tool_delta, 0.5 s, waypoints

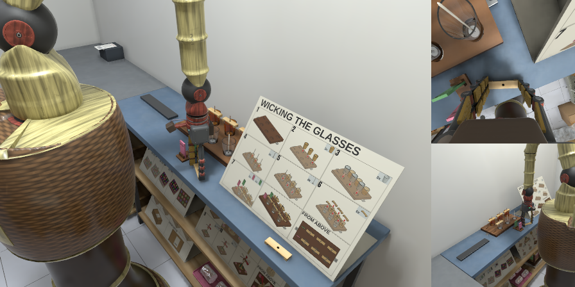R -51 645 802, 0 100 0, 27 0 -96, 72. Camera 666, 0 57 82, 100 -1 0

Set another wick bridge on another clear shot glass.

R516473428500500495494
